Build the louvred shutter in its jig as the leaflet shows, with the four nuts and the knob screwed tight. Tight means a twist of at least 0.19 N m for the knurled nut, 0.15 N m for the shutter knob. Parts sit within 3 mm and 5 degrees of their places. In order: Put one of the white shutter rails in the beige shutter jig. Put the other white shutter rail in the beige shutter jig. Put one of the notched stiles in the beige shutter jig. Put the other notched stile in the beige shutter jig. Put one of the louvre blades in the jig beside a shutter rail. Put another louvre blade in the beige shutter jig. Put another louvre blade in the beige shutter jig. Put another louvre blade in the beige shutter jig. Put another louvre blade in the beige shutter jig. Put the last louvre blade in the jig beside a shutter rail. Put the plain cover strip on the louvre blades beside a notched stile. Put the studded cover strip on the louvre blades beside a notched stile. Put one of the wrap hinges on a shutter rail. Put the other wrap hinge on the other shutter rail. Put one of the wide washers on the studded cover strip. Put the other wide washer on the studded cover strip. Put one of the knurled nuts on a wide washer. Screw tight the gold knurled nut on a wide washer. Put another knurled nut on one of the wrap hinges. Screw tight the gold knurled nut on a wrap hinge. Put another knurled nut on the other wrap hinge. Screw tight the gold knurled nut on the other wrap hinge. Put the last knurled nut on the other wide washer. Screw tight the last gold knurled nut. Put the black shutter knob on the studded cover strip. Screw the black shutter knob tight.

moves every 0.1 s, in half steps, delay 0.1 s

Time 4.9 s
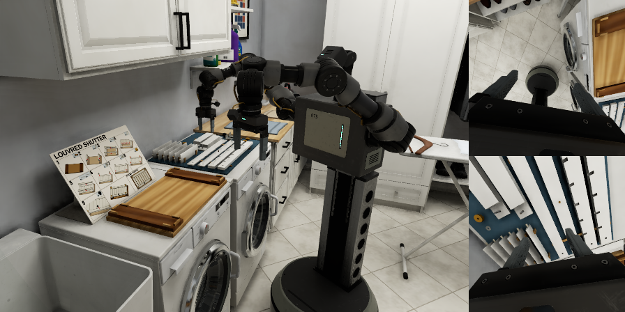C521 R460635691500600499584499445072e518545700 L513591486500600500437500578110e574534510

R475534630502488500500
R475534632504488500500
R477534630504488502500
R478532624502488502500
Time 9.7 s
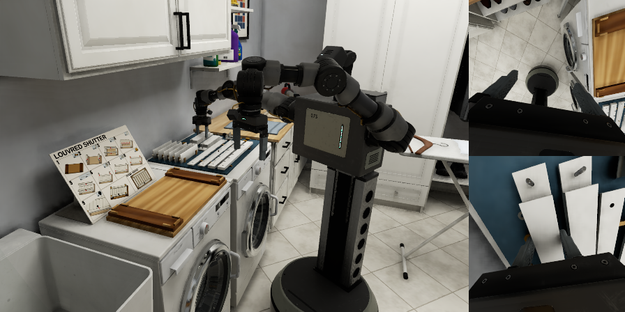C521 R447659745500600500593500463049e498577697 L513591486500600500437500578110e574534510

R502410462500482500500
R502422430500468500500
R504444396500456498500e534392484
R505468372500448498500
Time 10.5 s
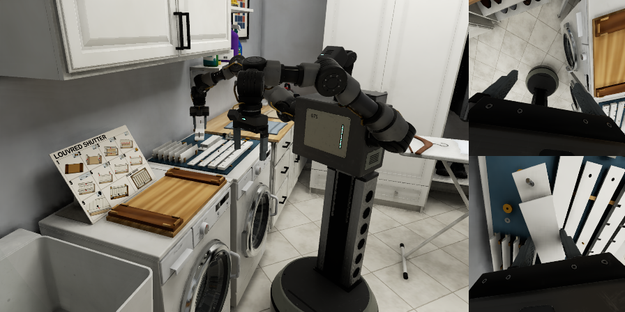C521 R448639711500600501600500509049e507545691 L513591486500600500437500578110e574534510

R504498364498448500500
R504498362498450500500
R502498363498450500500
R502498363498448500500
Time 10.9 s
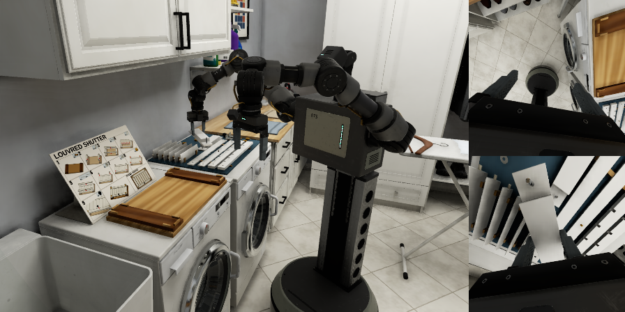C521 R449639684500600501590500544049e507538684 L513591486500600500437500578110e574534510

R504498364498448500500
R503498367498450500500e474480433
R504498378498454500500e474482431
R502498392498460500500
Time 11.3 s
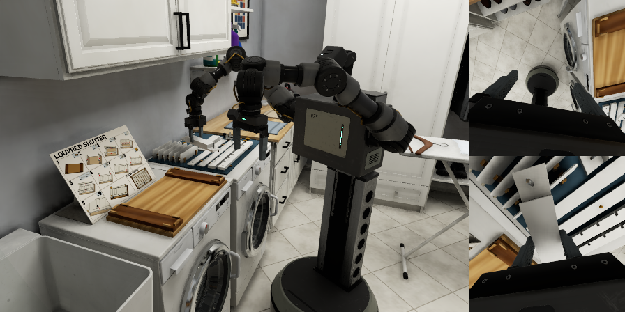C521 R449639656500600501568500573049e502534672 L513591486500600500437500578110e574534510

R503498404498464500500e479500457
R503500422498470500500e479508469
R501498440498476500500e484508478
R501498454500484500500e486508484
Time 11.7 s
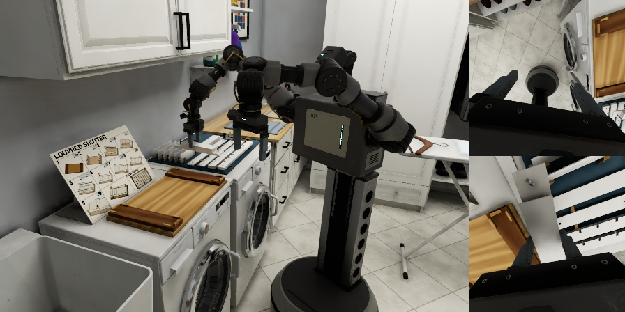C521 R449639636500600500547500588049e497533662 L513591486500600500437500578110e574534510

R502498468500488500500e489510493
R502498482
hold
R500498500
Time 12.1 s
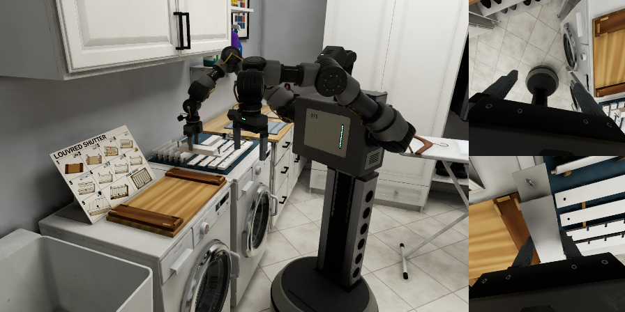C521 R449639629500600500538500592049e495534660 L513591486500600500437500578110e574534510

R500498500
hold
R500500496
R502506482
R504514464
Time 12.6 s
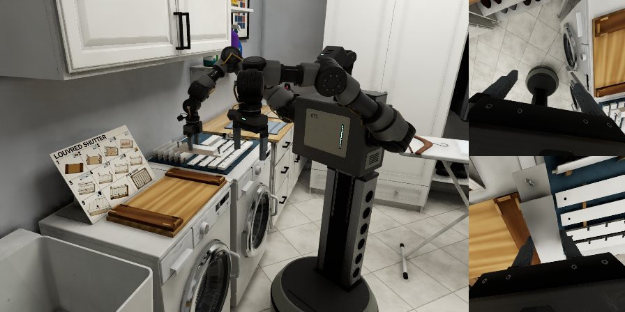C521 R449639629500600500538500592049e495534659 L513591486500600500437500578110e574534510

R508524445e476524477
R510530433e471530473
R510536427e468532462
R508538426e467536458
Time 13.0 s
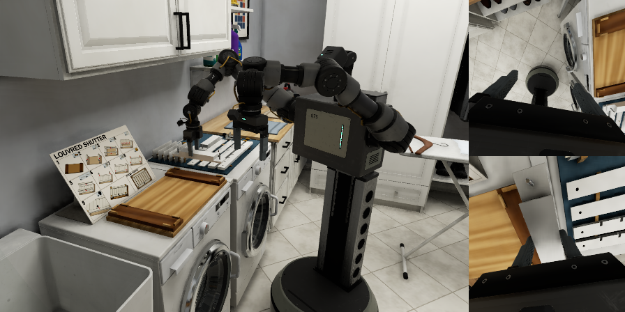C521 R450644619500600501538500592049e490538654 L513591486500600500437500578110e574535510

R508540434e468538460
R506538446e476530463
R506534464498498500500e483520470
R504528480
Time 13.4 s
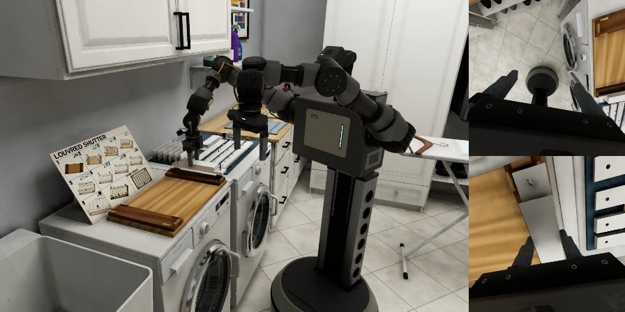C521 R452652606500600501538499592049e484545646 L513591486500600500437500578110e574534510

R503520492
R502514498
R500512500
R500510500
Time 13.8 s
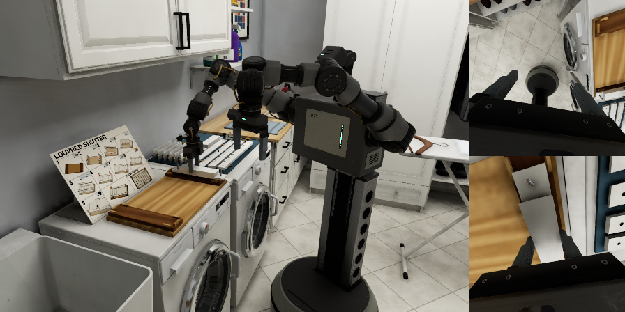C521 R452657603500600500538500593049e482548643 L513591486500600500437500578110e574534510

R500510500
R500508500
R500506500
hold
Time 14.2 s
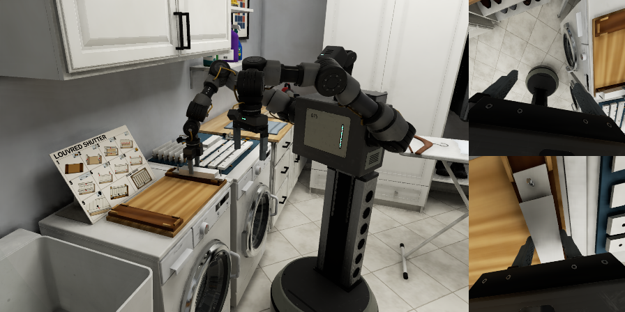C521 R452658603501600500537500593049e482549642 L513591486500600500437500578110e574534510

hold
R502500500
R502494498
R502492500
R502494500
